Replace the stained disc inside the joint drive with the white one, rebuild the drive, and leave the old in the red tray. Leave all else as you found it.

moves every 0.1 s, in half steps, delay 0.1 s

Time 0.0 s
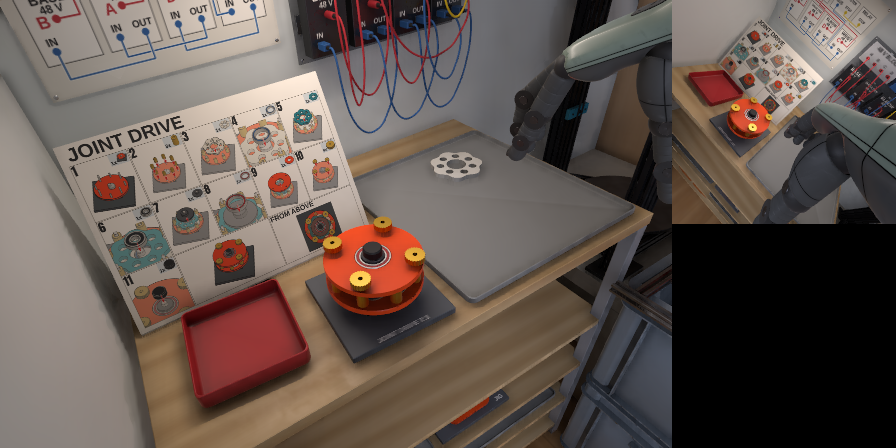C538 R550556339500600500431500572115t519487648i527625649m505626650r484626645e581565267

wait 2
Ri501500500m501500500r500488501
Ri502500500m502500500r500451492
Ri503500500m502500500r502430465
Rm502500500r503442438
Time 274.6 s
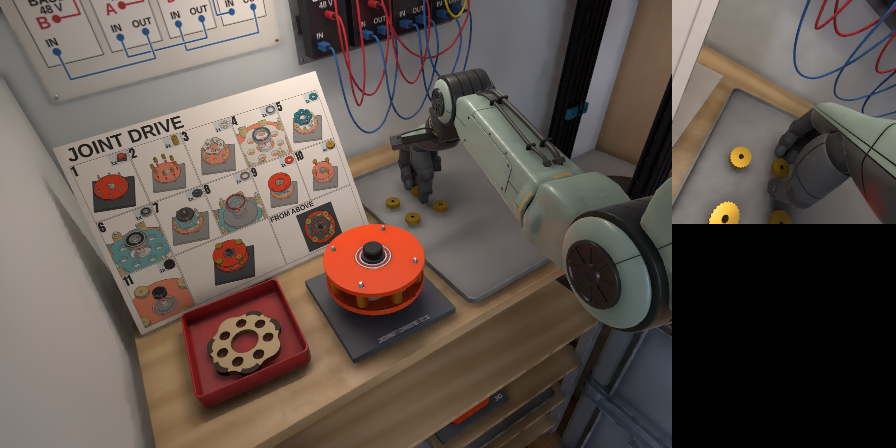C538 R523618426500600500480500598032t519530648i531581650m508582650r487548580e552564313

Ri500493499
Rt500504500i500493499m500494499
Rt500504500i500494500m500494500
Rt500501500i499500500m500499500
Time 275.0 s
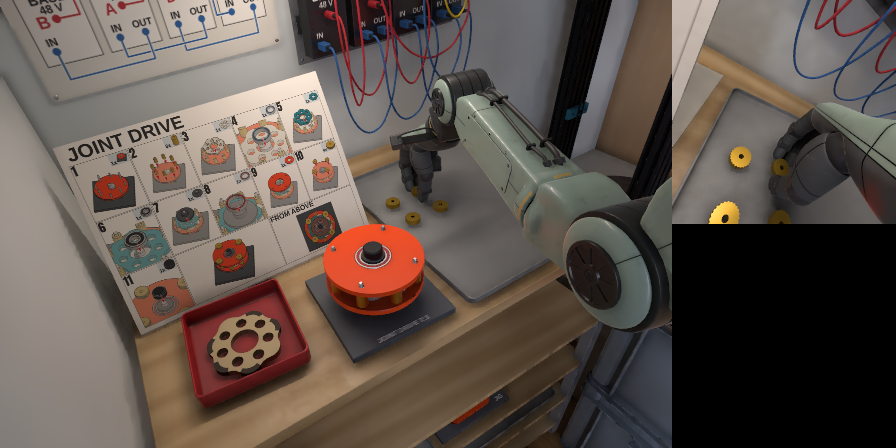C538 R523618426500600500480500598022t519534649i531574650m508575650r487548580e552564313

Rt500506499i499499499m500499499r500500498
Rt501511497i499497498m500497497r500500496
Rt501513496i500494498m500495497
Rr500500496
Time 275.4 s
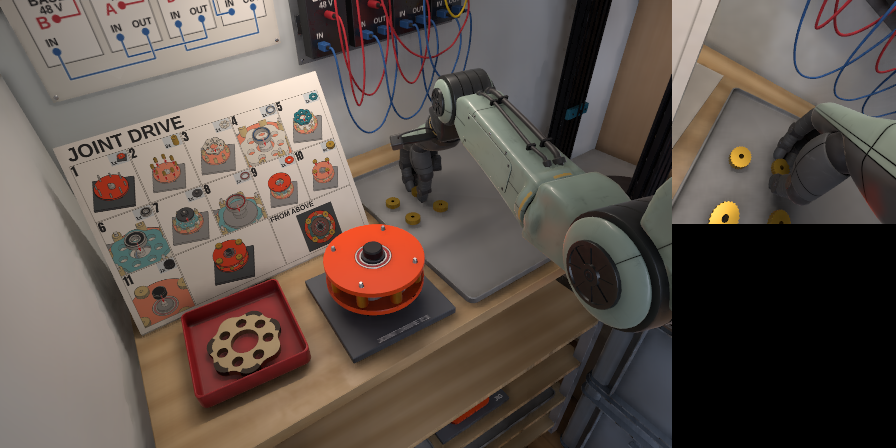C538 R523618426500600500480500598020t520536648i530575650m508575649r487548577e552564313

Ri499493498m499493498r500500497
Rr500500497
Rr500501497
R500498500
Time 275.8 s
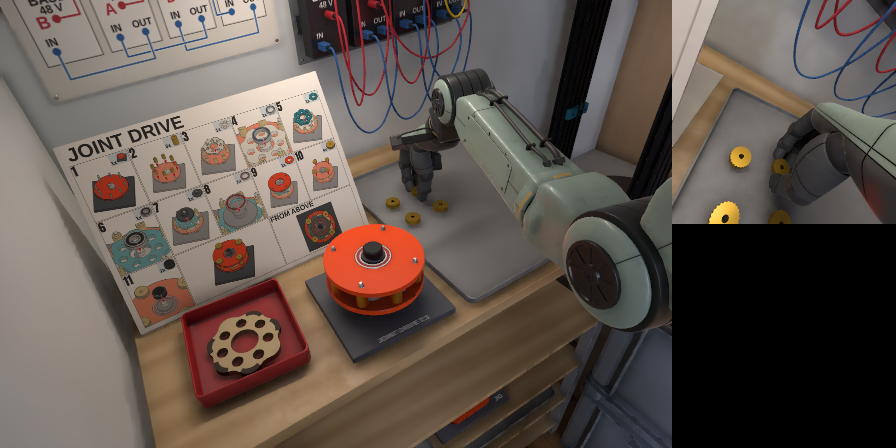C538 R523618426500600500480500598019t520536648i531574650m508574649r487548573e552564313

R500488500r500501497
R500478500
R500466500r500501497
R499458496
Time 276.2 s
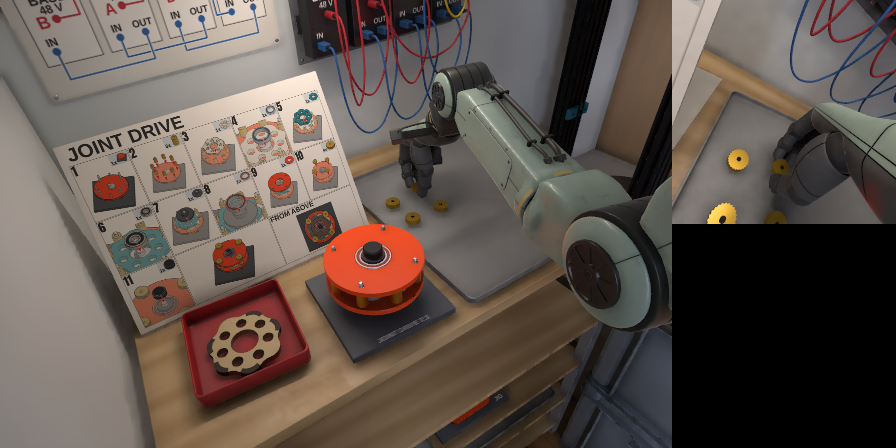C538 R523615426500600500480500598019t520536648i531574650m508574649r487550570e552564313

R496450480
R492450460r500502499
R489452437
R487456420
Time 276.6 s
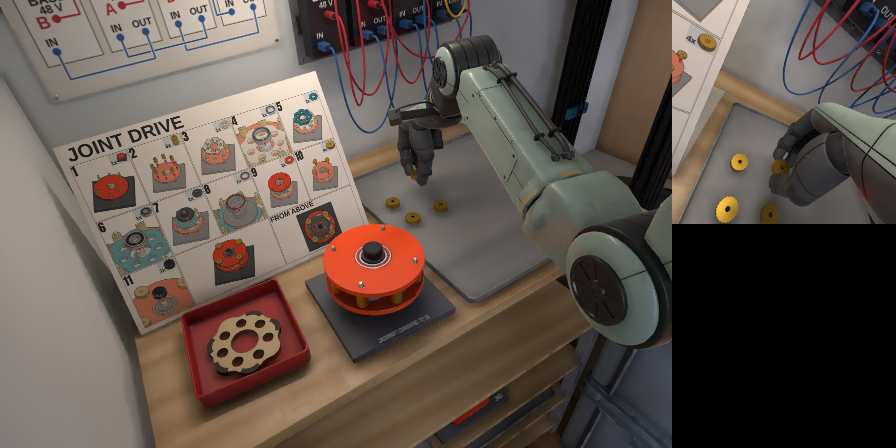C538 R522604420500600501480499598019t520536648i531574650m508574649r487552568e552566311

R485458413
R486458411
R486460411
R484464410
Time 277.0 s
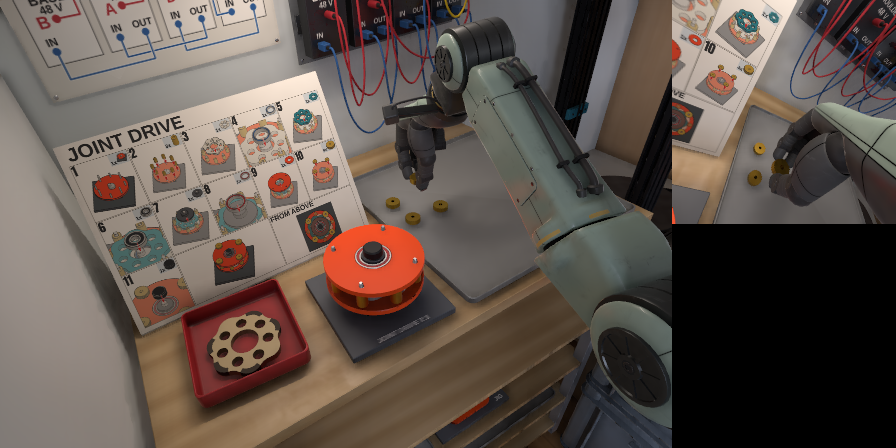C538 R519594401500600501480499598019t520536648i531574650m508574649r487552567e553571298

R484472408
R485482406
R484494404
R484504404
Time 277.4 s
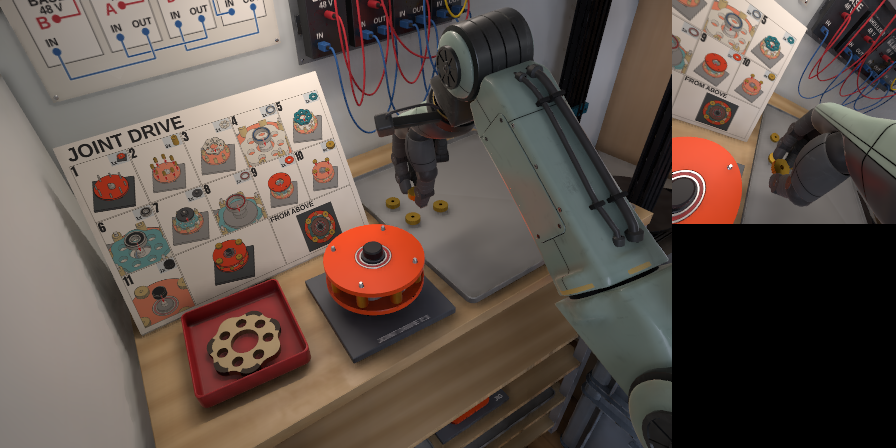C538 R515589380500600501480499598019t520536648i531574650m508574649r487552567e555575285

R484510404
R484512410
R488510429t499512497m500495498
R491506451
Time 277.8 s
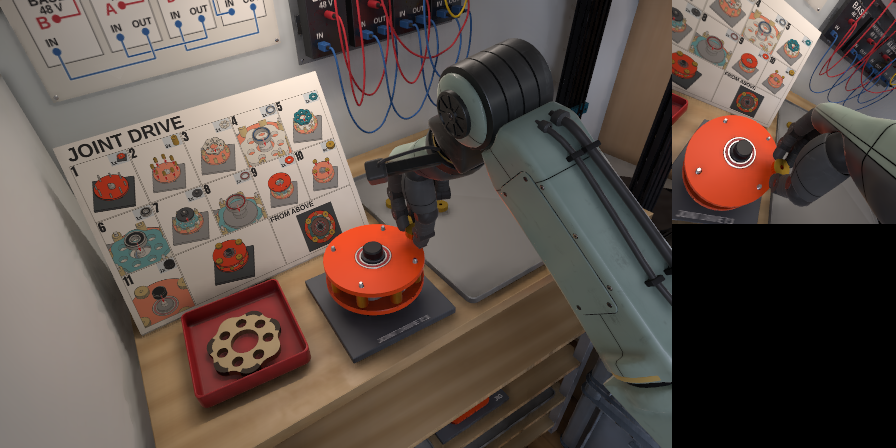C538 R512591360500600501480499598019t520536648i531574650m508574649r487552567e561577269

R496504475
hold
hold
R500500500
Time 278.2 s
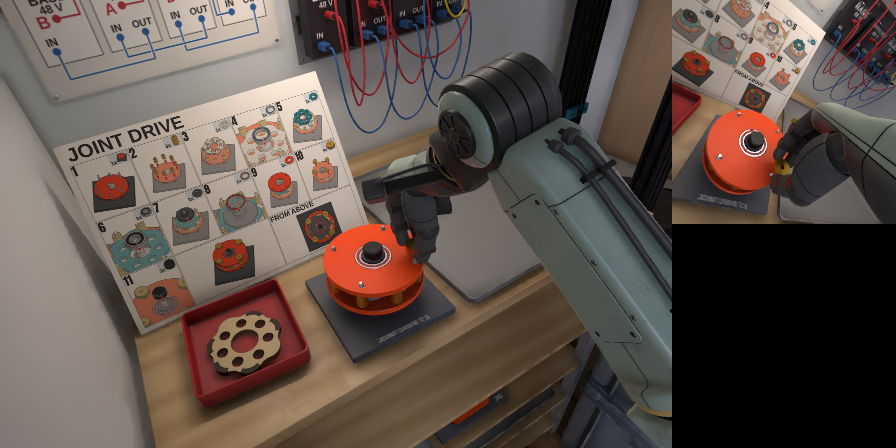C538 R511591356500600500480500598019t518536648i531574650m508575650r487552567e564577265

R499502497
R497508497
R497512497
R498512499
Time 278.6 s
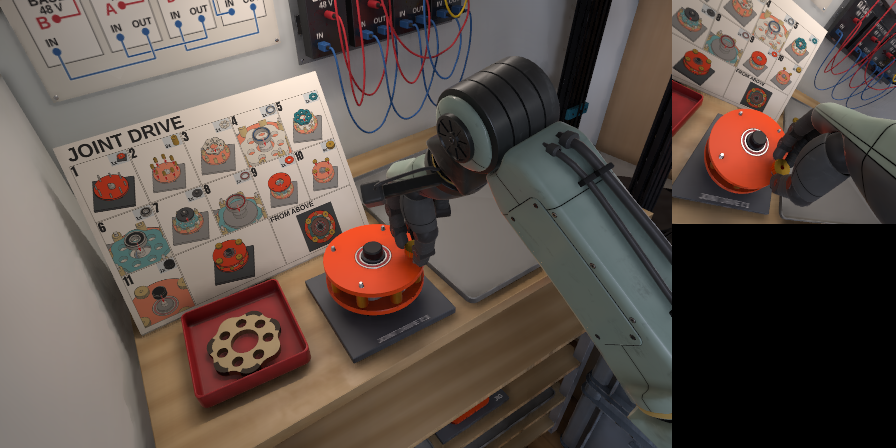C538 R511593355500600500480500598019t518536648i531574650m508575650r487552567e564577264

R500510500
R500508500t502512497m500494498
R500506500500508500500
R501504498500532500500
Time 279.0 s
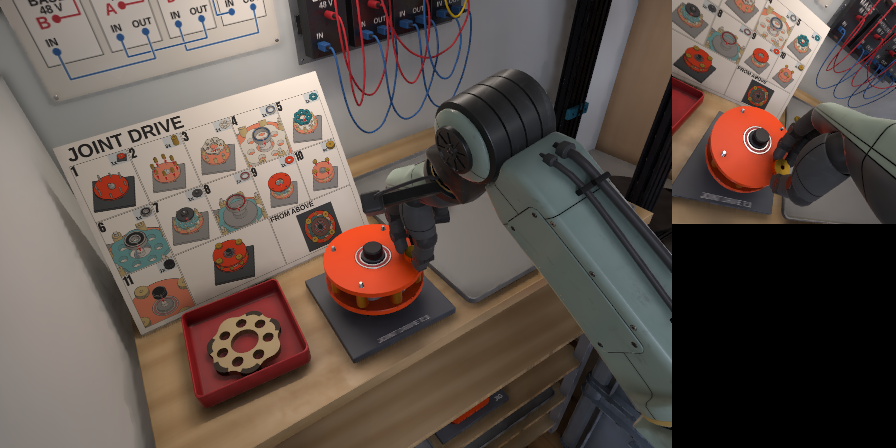C538 R511595355500600500481500598019t519536648i531574650m508575650r487552567e564577263

R499500497500556500500
R498500499498566499500
R500502500498562499500
R499500497500538500500
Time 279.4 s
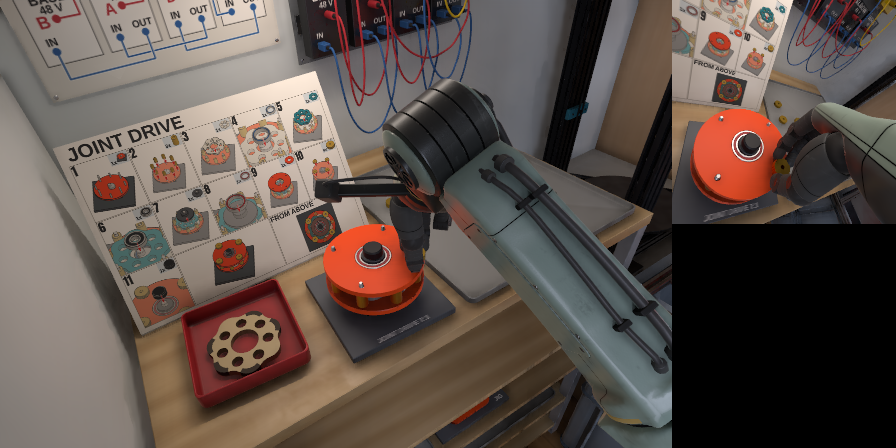C538 R511595355499600500522500598019t519537648i531574650m508575650r487552567e561577267

R499500497
hold
hold
Rt501507498i499495499m500495498
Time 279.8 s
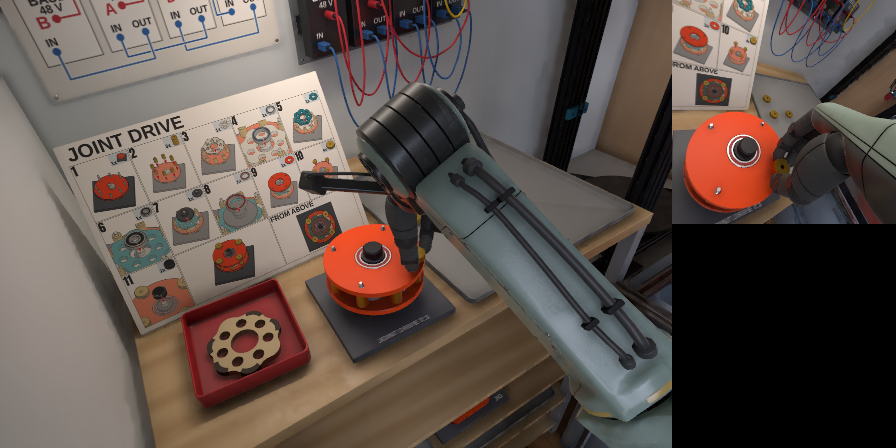C538 R511595355499600500532500595019t519537648i531574650m508576650r487552567e559577270

Rt500502500i500499500m500498500
Rt500499500i500501500m500501500
hold
Rt500499500i500501500
Rt500499500m500501500
Rt500497500i500503500m500503500
hold
Rt500499500
Rt501499500i500502500r500498504
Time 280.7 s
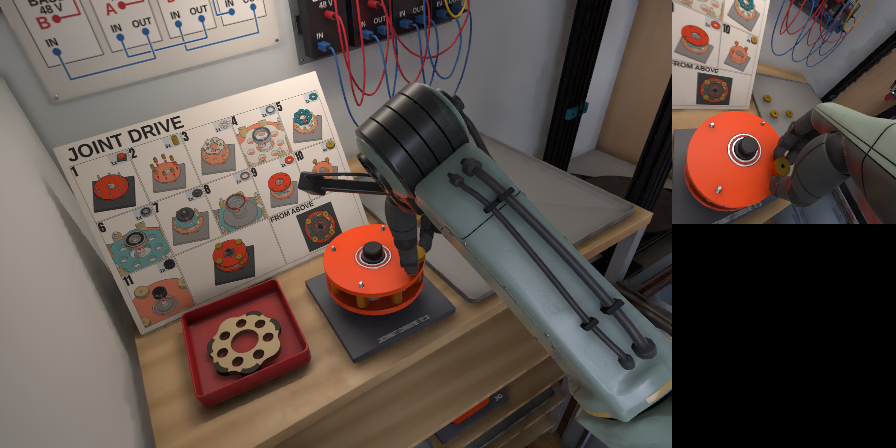C538 R511595355499600500532500595028t518533648i531579650m508580650r487552567e559577270

R494500498r500497508
R469500492r500497508
R457500484m500500499r500499506
R488500479r500500504
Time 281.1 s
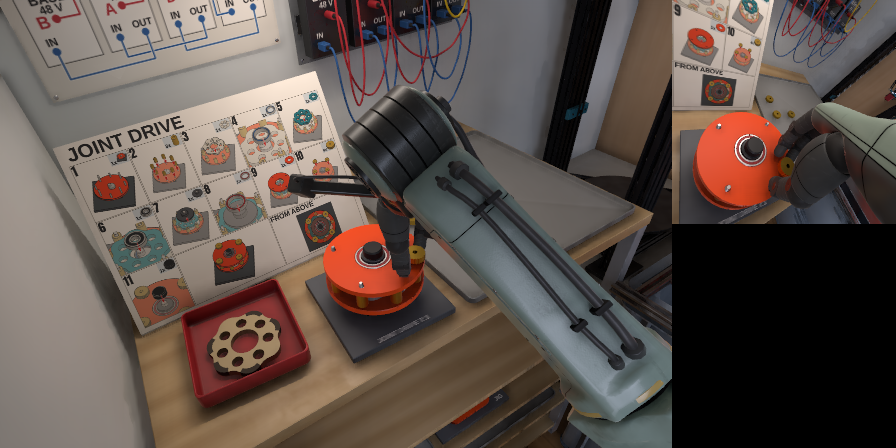C538 R507595354500600500532500595032t519532648i531580650m508587652r487549575e558577271

R534502475498500499500m500490497r500500502
R558502473m499486496
R559500482i499499500m499483496
R544502519i496489498m500488496
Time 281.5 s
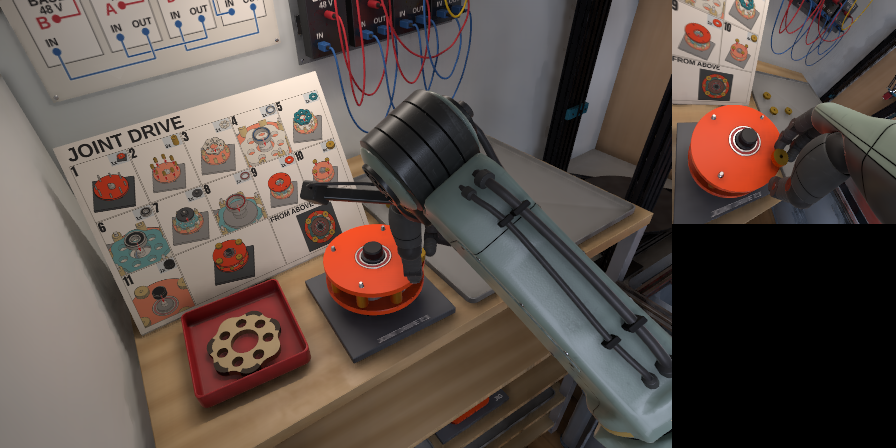C538 R513595351500600500532500595035t519532648i534592652m508581649r487549578e561577267

R520502555i497487498m500500501
R485500550i499496499m500504502
R461500529i500501500m500505502r500500501
R452498518t503501501
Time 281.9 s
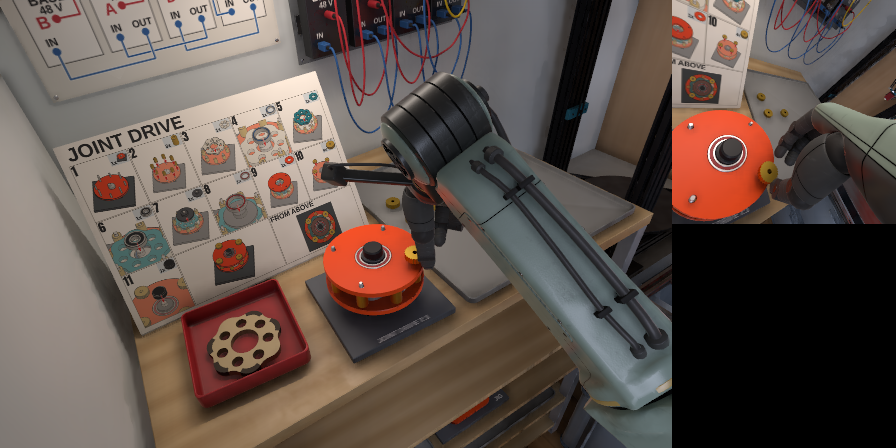C538 R515595359500600499532501595030t513529648i530579649m508579650r487549578e560577270

R449498513t510505500
R451500482t512511500m500501500
R467502449t507511499
R509500448t500502500
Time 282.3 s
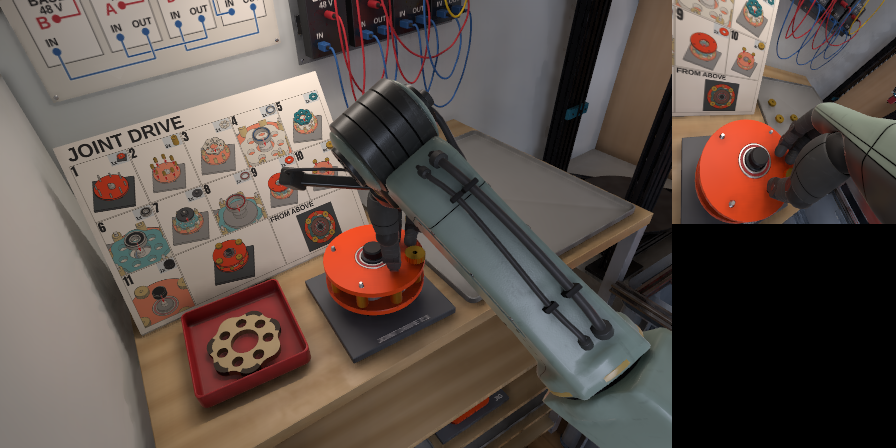C538 R505595357500600500532500595030t521532649i530581650m508581650r487549579e555576274

R544498464
R562502472t497498500m498489497
R558502484m498484496
R546502520i497488499m499489497
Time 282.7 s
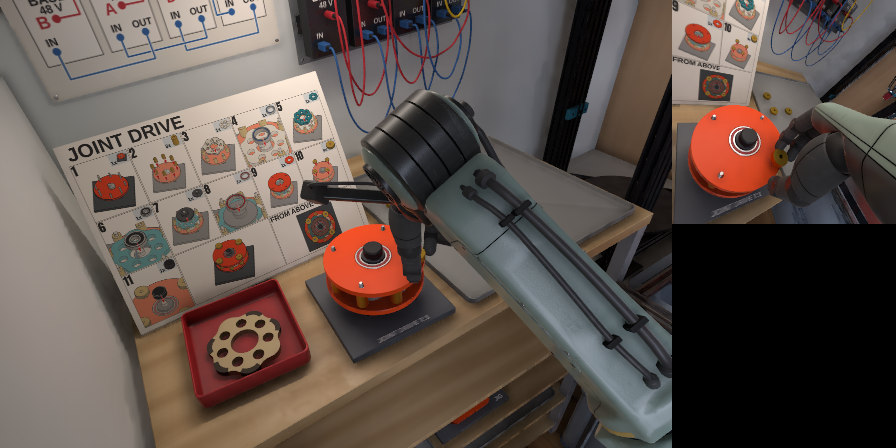C538 R513595351499600500531500595036t520532649i533592651m508583650r487549579e561577267

R522502554i498487498m500499500
R488500549i499496499m501503501
R461500529i500501500
R451500520
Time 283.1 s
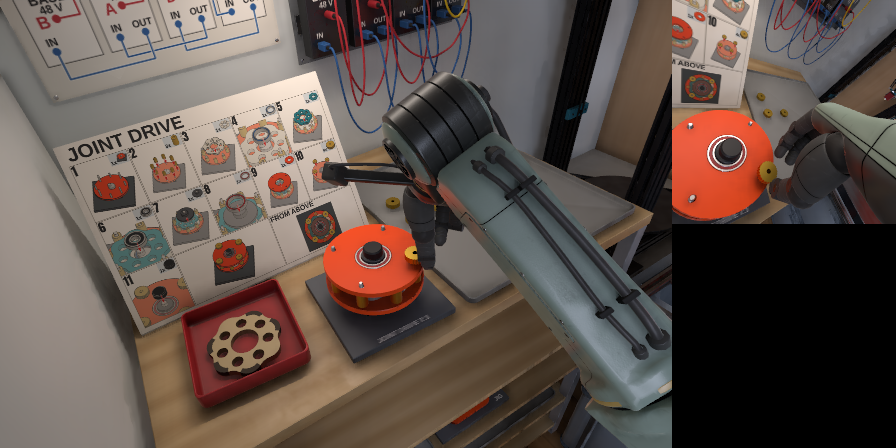C538 R515595359500600499532501595031t514529648i530578649m508580649r487549579e560577269

R449498513t510505500
R452498480t512512499
R467502449t507511499
R508500450t501502500r500500501
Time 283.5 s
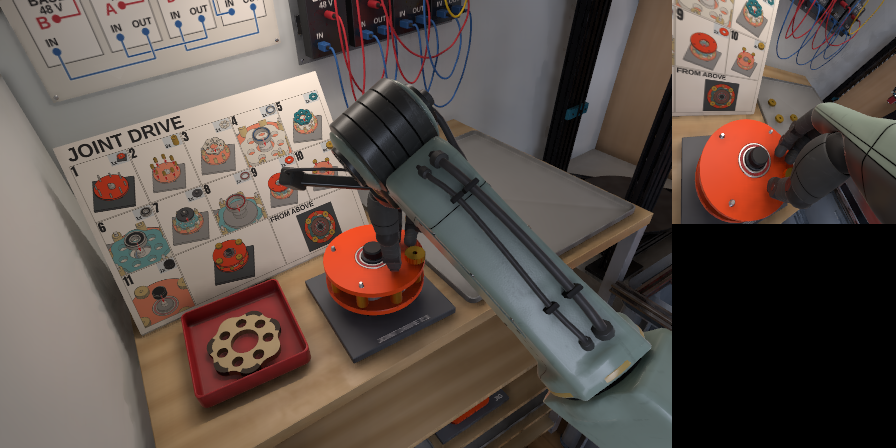C538 R505595356500600500532500595029t521532648i530580650m508581650r487549579e555576274

R543498466t498499500
R562502472m498489497
R561504482i500499500m498484496
R546504520i497489499m499488497
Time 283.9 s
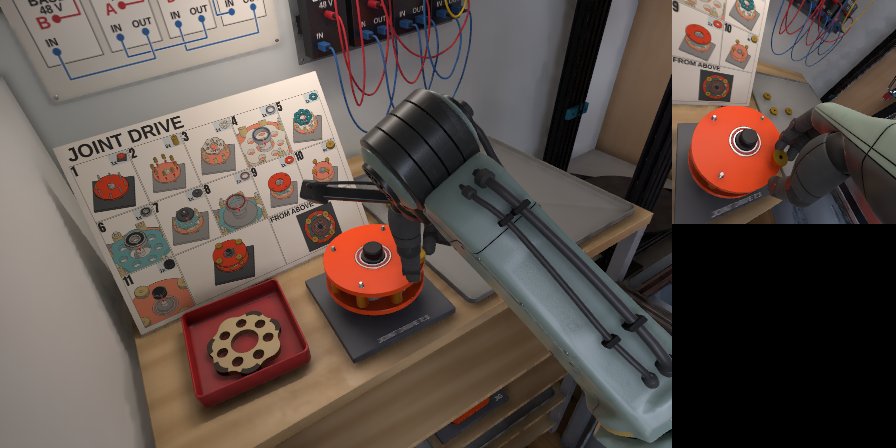C538 R513595351499600500531500595036t520532648i533592651m509583650r487549580e561577267

R522500554i498487498m500499500
R486500548i499496499m500503501
R461500529i500500499
R451500520i500502500
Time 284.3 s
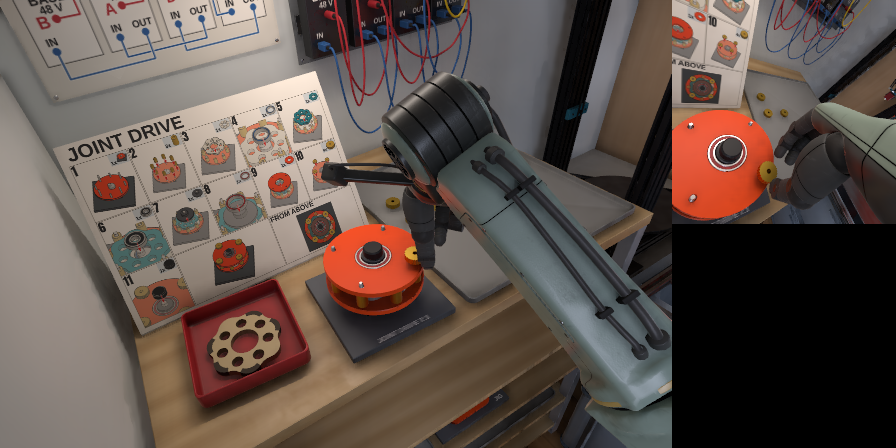C538 R515595358500600499532501595031t514529648i530578650m508580649r487549580e560577269

R449498513t509506500
R452498480t510512500
R468502449t505509499
R508500450t500502500
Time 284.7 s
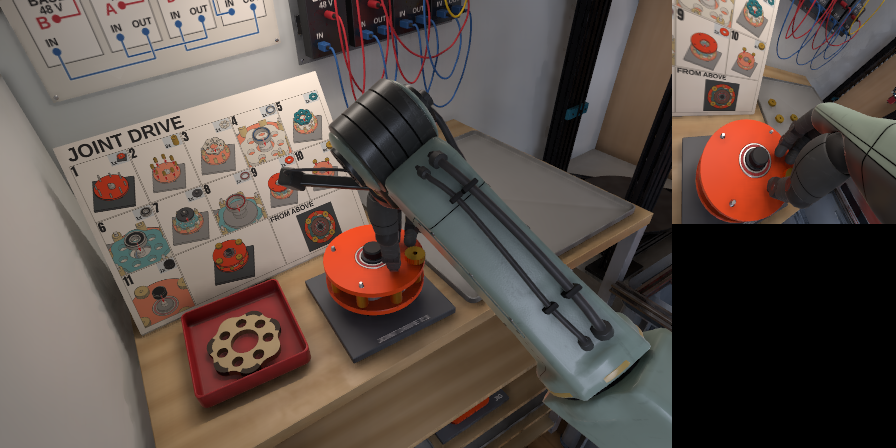C538 R505595356500600500532500595029t521532649i530580650m508580650r487549580e555576274

R544498464t498499500
R562502472m498489497
R561504482i500499500m498483496
R546504520i497489499m499488497
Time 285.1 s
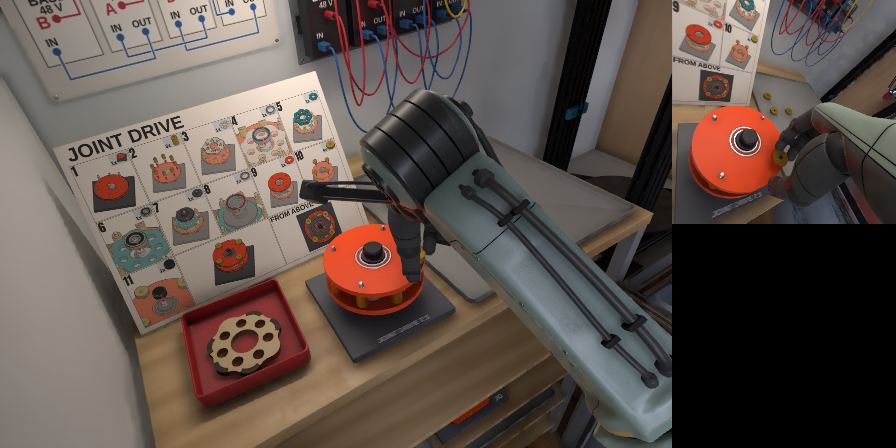C538 R513595351499600501531500595036t520532649i533592651m508583650r487549580e561577267

R522500554t500499500i498487498m500499500
R488500549i499495499m501503501
R461502529i500501500
R451500520
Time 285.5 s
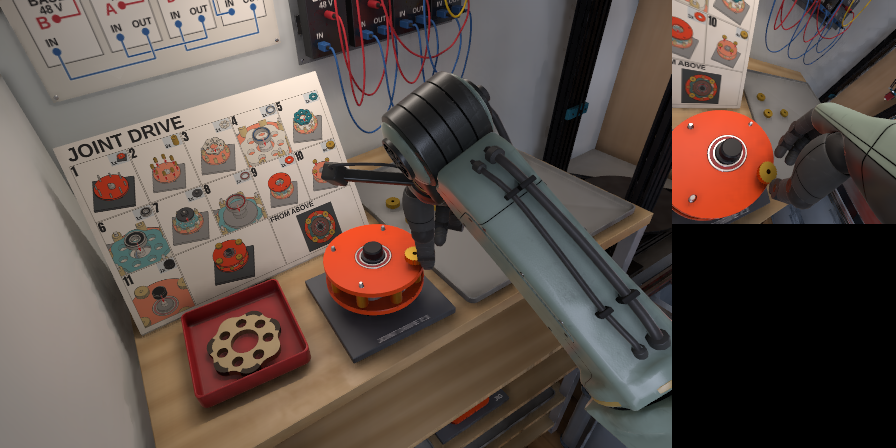C538 R515595358500600499532501595031t514528649i530578649m508579649r487549580e560577270

R451498513t509507500m500501500
R454498480t510513499
R467500447t505511499
R507500448t500502500
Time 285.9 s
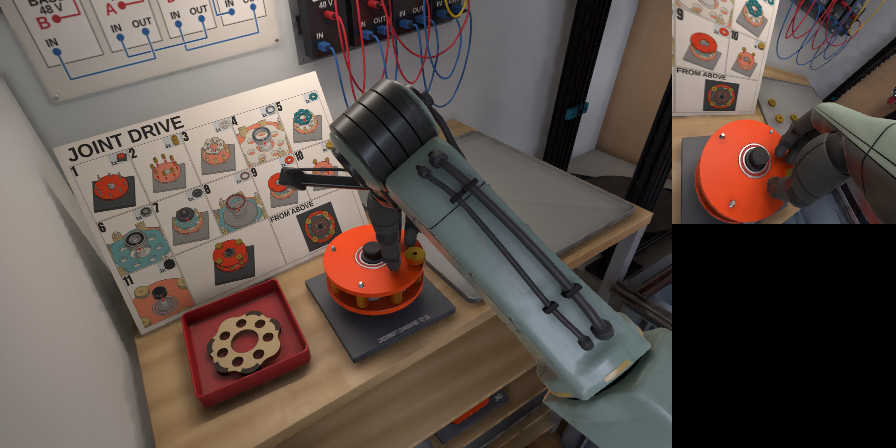C538 R505595356500600500532500595029t521533649i530581650m508581650r487549580e555576274

R543500466t498498500
R564502473m498489498
R561502482m498483496
R546504520i497489498m499488496
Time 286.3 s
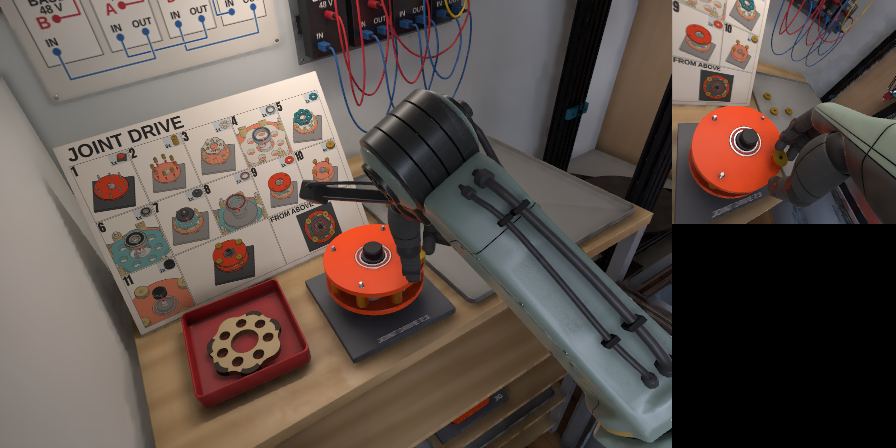C538 R513595351499600501531500595036t520532648i533592651m508583650r487549580e561577267

R522502554i498487498m500499500
R488500549i500495499m500503501
R461500529i500500501
R451500520
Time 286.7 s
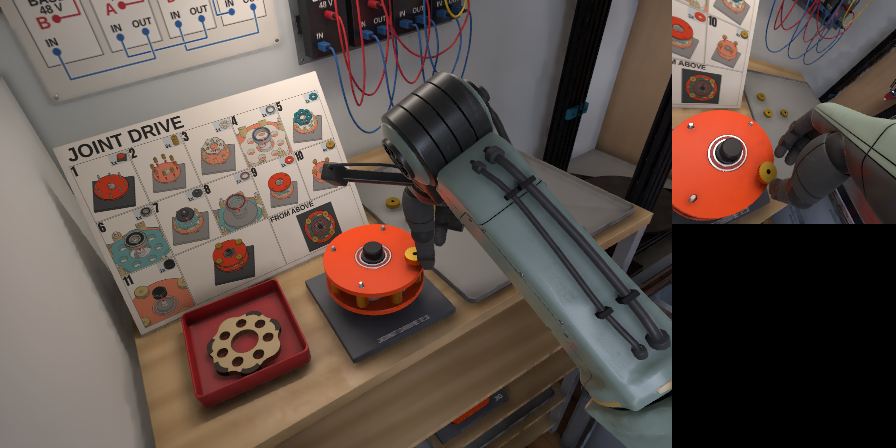C538 R515595358500600499532501595031t514529648i531578649m508579649r487549580e560577270

R451498513t509506500i500502500
R454498480t510512500
R469502447t505510499
R508500450t500502500
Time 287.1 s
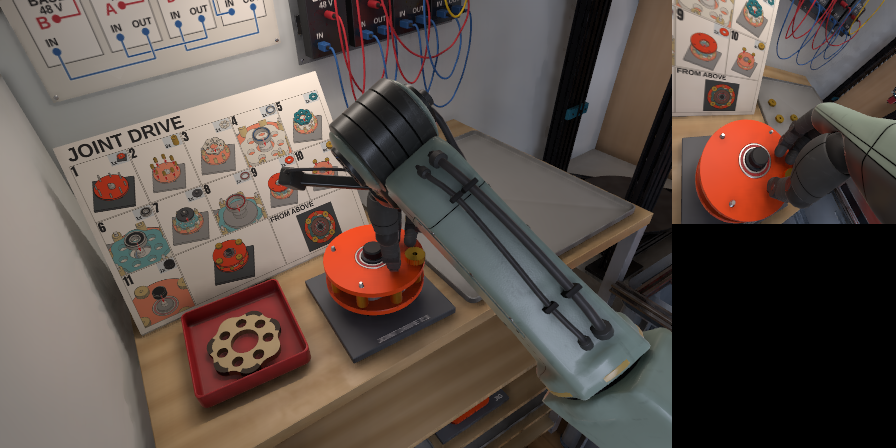C538 R505595356500600500532500595029t521532649i531580650m508580650r487549580e555576274

R543498466t498499500
R563502470m498489497
R559504482i500499500m498484496
R546504520i497489499m499489497
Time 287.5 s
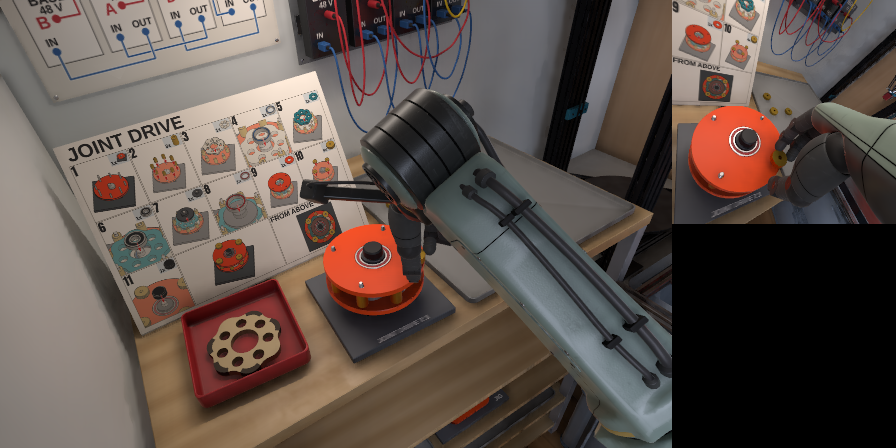C538 R513594351499600501531500595036t520532649i533592651m508582650r487549580e561577267

R527502553i497486498m500499500
R510502546i499495499m501503501
Ri500501500
R502500501
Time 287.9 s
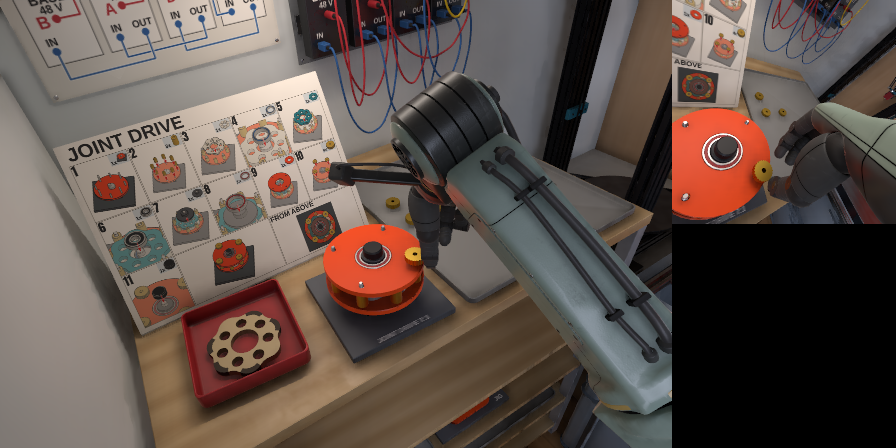C538 R518595358500600499532501595028t519532649i530578649m508579649r487549580e561577268

hold
hold
hold
hold
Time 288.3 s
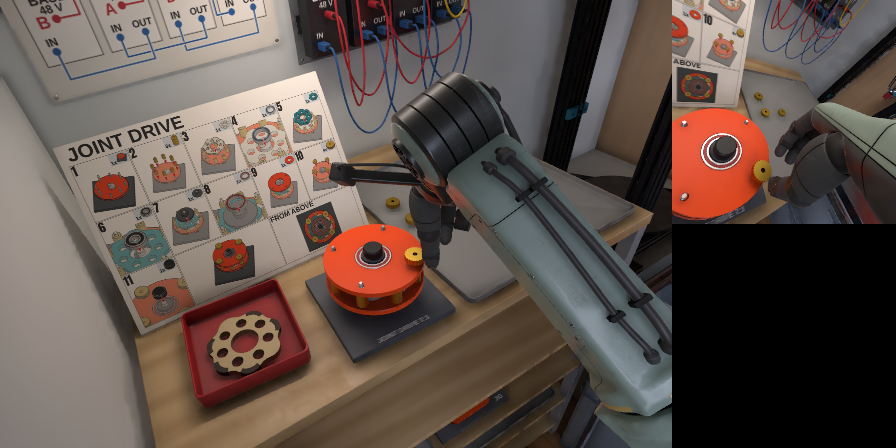C538 R518595358500600500532500595029t519532649i530580650m508580649r487549580e561577268

R499500502
hold
R500500500
hold
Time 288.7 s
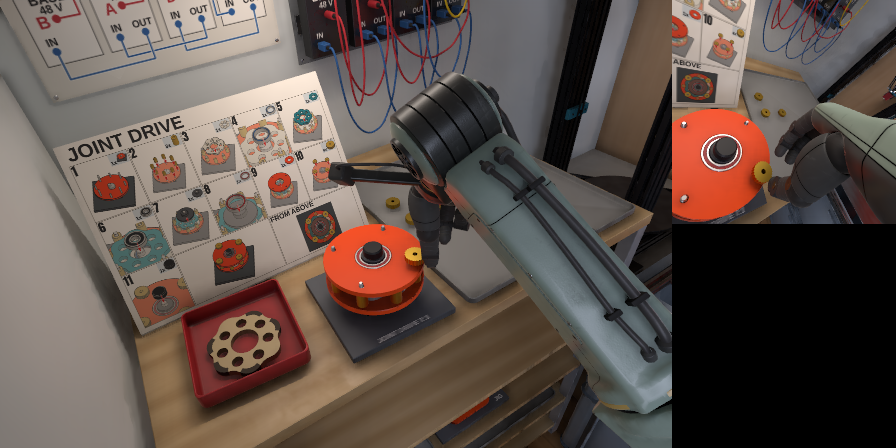C538 R518595358500600500532500595029t519532649i530580650m508580649r487549580e560577269

hold
R487500502
R466500506
R453500514
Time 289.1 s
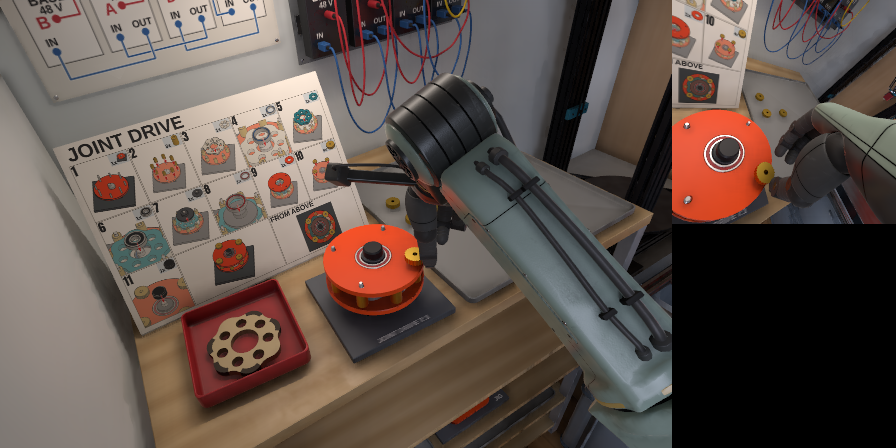C538 R516595358500600500532500595029t516532648i530580650m508580649r487549580e560577269

R446500522t507501500
R447500501t512507500
R456500462t510512499
R487500445t502505499
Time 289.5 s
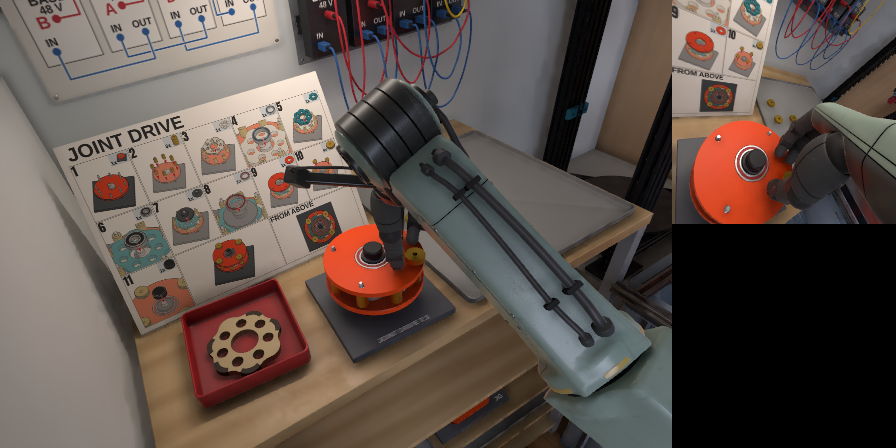C538 R506595358500600500532500595031t521530649i530581650m508580649r487549580e555576274

R529498457t498501500
R556500470t497499500
R563502475m497485497
R555504499m498484496
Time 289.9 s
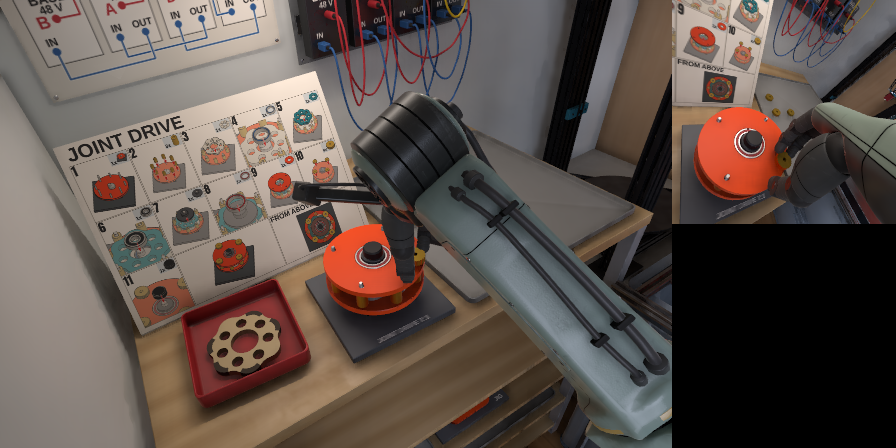C538 R511595351499600501531499595038t520532648i533590651m509588651r487549580e560577268

R539502542i497486498m499494498
R504500556i499490498m500501500
R470500539i500498500
R455500521i500502500m501503501
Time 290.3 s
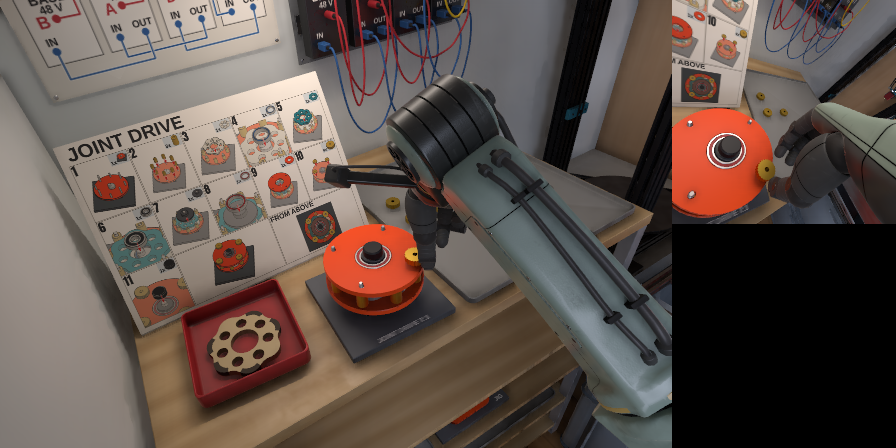C538 R516595358500600499532501595029t516530648i530578649m508579649r487549580e560577269

R451498520t508503501i500503501
R448498497t516505501
R449502462t519512500
R482504447t506507499
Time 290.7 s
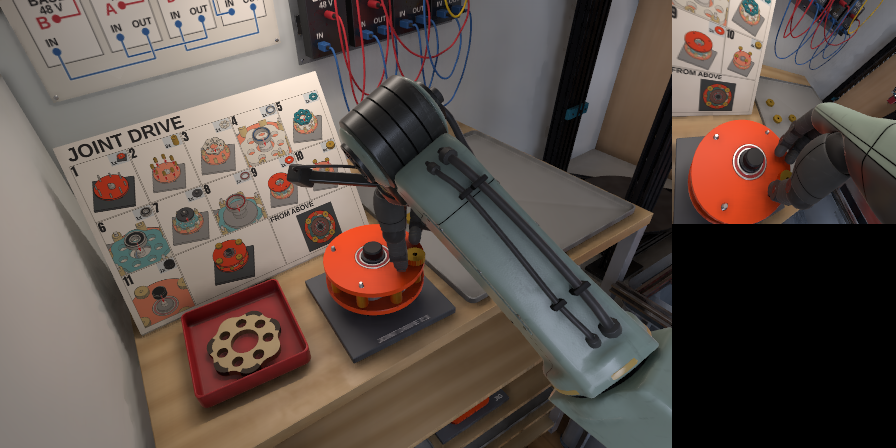C538 R506595358500600500532500595032t520530649i530581650m509581650r487549580e555576274

R528498461t499501500
R558500471t496499500
R566502472t497498500m497486497
R555502499m497484496
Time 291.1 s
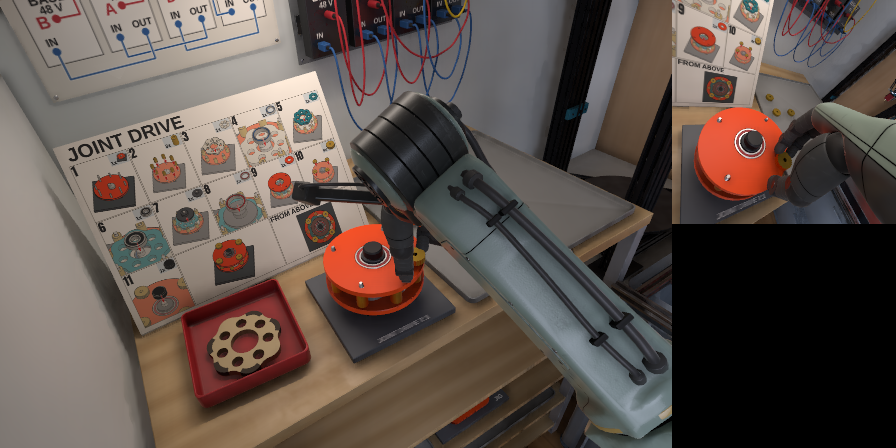C538 R511595351499600501531499595038t521533649i533590652m509589652r487549580e560577268

R537502542i497486497m499494498
R504500556i499490498m500501500
R473500537i500498500
R457500521i500501501
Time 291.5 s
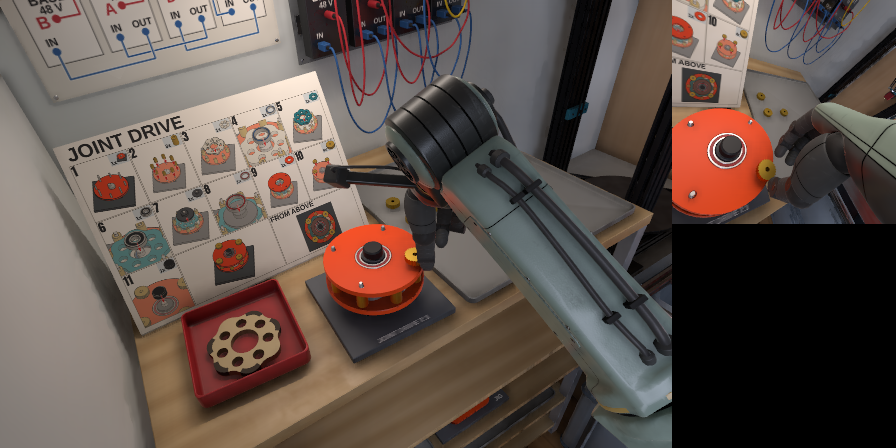C538 R516595358500600499532501595030t517529649i530578649m508579649r487549580e560577269

R451498521i500503501m500502501
R451498509t515503501i500504500m500504501
R464498488t514509500
R494500475t504503500
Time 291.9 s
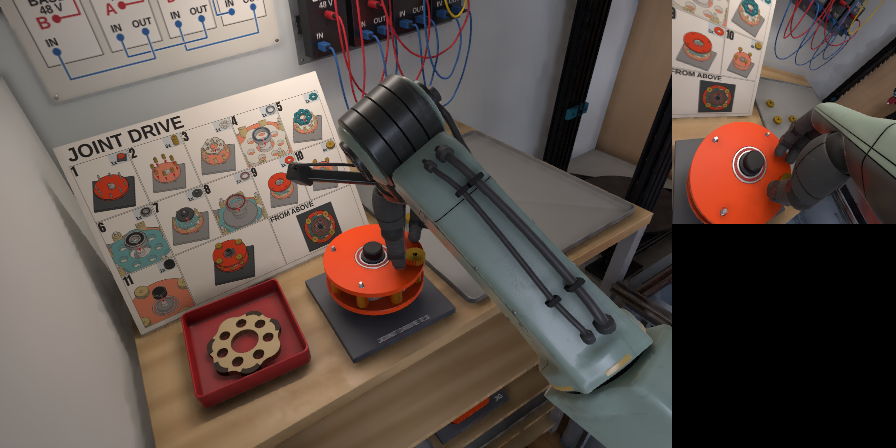C538 R506595360500600500532500595035t520528649i531582650m508583650r487549580e555576274

R532498475t499500500i500501500
R537496483500484500500t497499500
R517500493500456500500t497499500
R502502501500440500500
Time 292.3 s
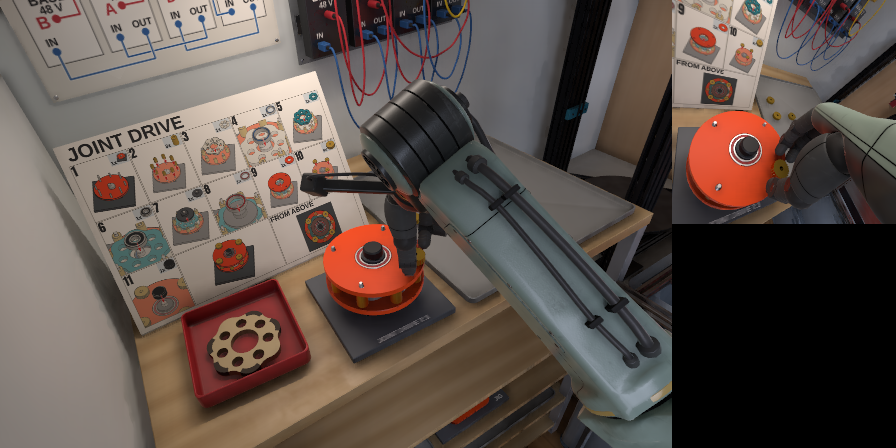C538 R511595355500600500523500597035t521529649i531583650m508584650r487549580e559577270

R499502502500438500500
R500500500499438502500
R501498498501436503500
R500498500502452501500
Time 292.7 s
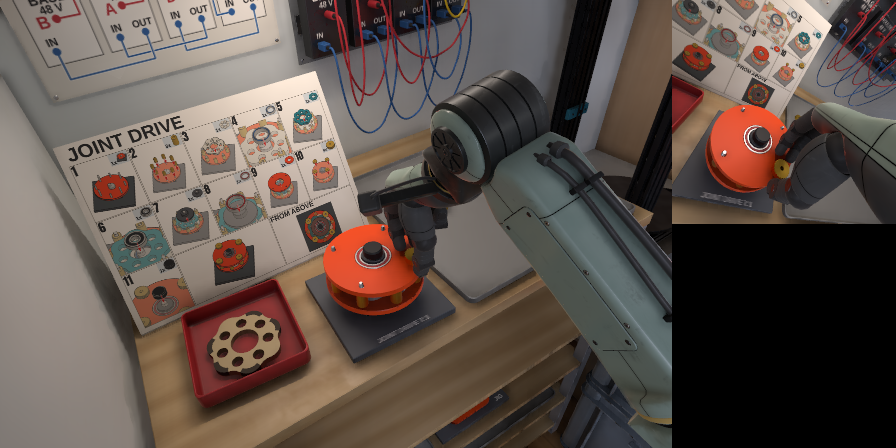C538 R511595355500600499475501597036t520529649i531583650m508584650r487549580e564577264

R499500502
R499500502499496502500
hold
hold
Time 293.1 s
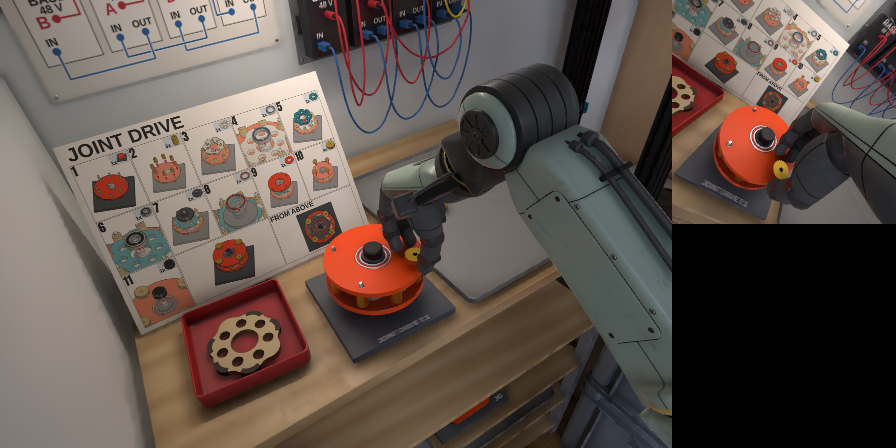C538 R511595356500600500460500592036t520529649i531583650m508584650r487549580e564577263

hold
hold
R500504500
R501508498t500502500i500498500m500498500
Rt500506500i500495500m500494500
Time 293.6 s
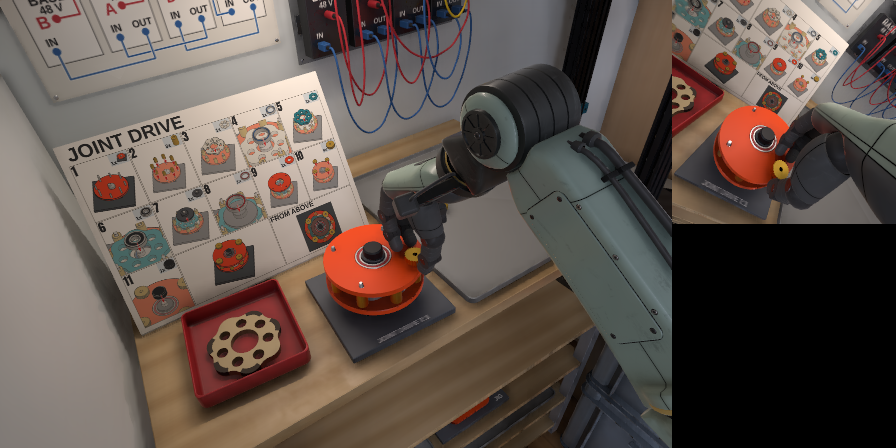C538 R511595356500600500460500592036t520529649i531583650m508584650r487549580e564577263

R500502500i500495500
Rt500505500i500495500m500494500
Rt500505500i500495500m500494500
Rt500499500i500495500m500494500
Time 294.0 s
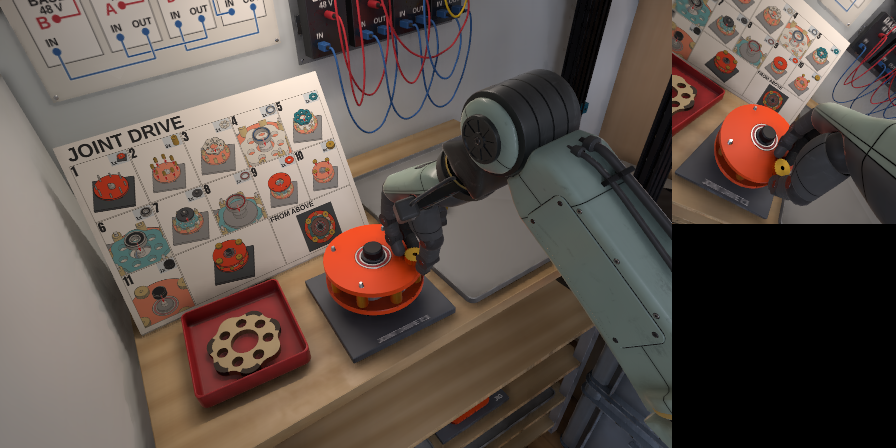C538 R511596355500600500460500592025t520534649i531578650m508578650r487549580e565577262

Ri500495500m500499500
Ri500495500m500500499
Rt501512497i499496498m500494497r500500499
Rt503530490i498488495m499485494r500500497
